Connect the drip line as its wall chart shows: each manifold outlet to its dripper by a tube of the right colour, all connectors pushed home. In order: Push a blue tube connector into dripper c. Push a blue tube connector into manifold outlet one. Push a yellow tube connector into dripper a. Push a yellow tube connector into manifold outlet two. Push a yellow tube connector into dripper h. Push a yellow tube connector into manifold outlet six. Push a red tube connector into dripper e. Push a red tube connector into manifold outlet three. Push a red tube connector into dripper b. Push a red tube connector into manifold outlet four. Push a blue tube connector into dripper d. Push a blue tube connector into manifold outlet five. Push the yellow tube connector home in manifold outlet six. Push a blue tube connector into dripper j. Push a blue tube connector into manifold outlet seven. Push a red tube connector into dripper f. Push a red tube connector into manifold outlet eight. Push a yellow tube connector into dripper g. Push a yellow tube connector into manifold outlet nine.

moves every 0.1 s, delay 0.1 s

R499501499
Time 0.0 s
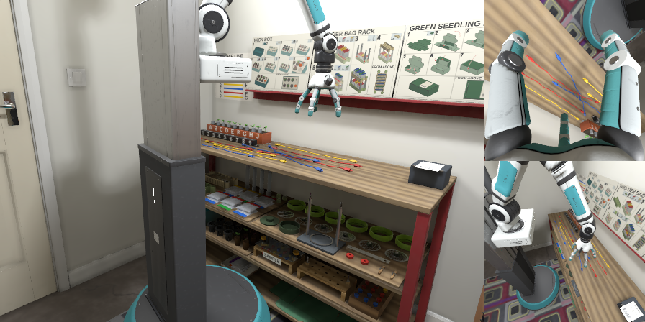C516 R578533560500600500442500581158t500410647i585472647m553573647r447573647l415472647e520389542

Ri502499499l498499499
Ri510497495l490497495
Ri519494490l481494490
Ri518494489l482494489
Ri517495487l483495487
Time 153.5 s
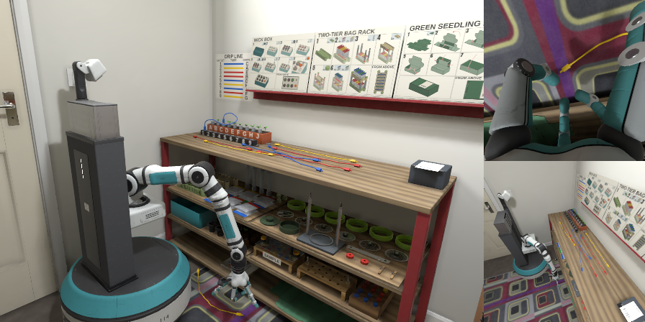C516 R500765567500600500535500594036t500474633i612464629m515521633r485521632l391464632e458612576

R503518503
R502509501
hold
hold
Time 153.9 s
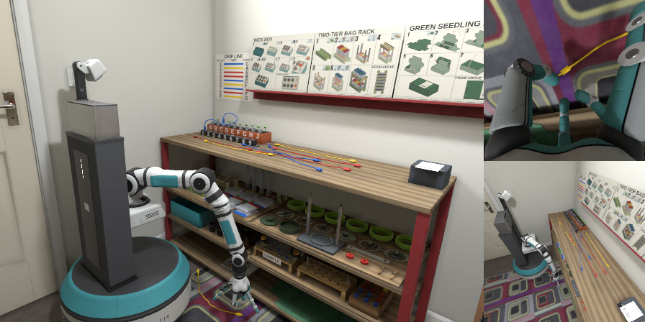C516 R501769568500600500536500593036t500474633i612464629m515521633r485521632l391464632e458616577

hold
hold
hold
R500502501
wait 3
R501505500500499500500
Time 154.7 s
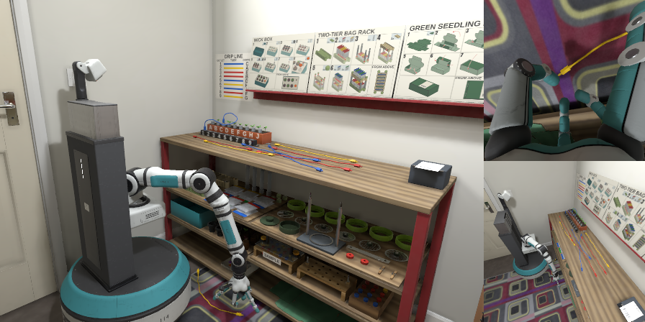C516 R501770568500600500536500593036t500474633i612464629m515521633r485521632l391464632e458616577

R501509501
R501515502500498500500
R501520503500497500500
R502523503501497500500
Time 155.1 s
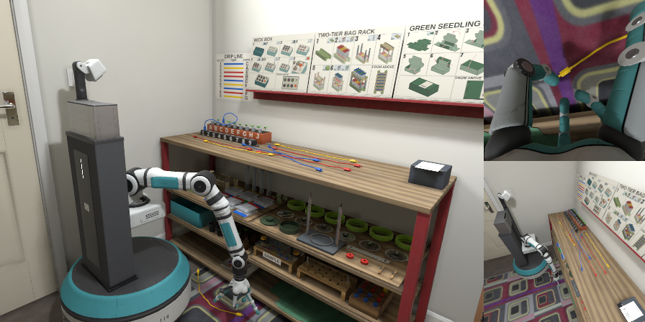C516 R501775569500600500533500595036t500474633i612464629m515521633r485521632l391464632e459622578

R502523503501498500500
R501521502500499500500
R500518501500499500500
R500514500
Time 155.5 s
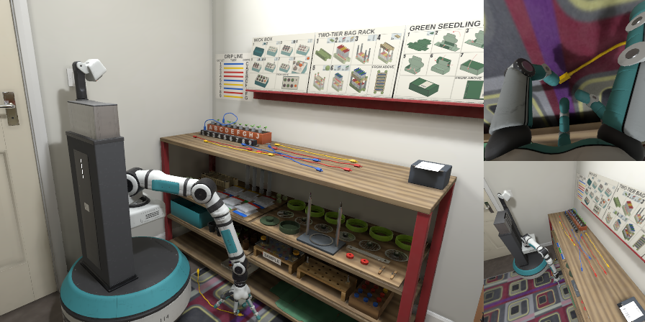C516 R502783570500600500530500595036t500474633i612464629m515521633r485521632l391464632e459629578

R501512499
R500509500
R500506500
R500504500
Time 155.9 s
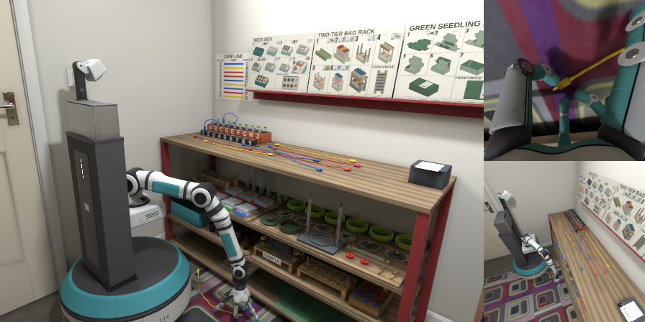C516 R502787570500600500530500595036t500474633i612464629m515521633r485521632l391464632e459634578

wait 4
R500502500
hold
hold
hold
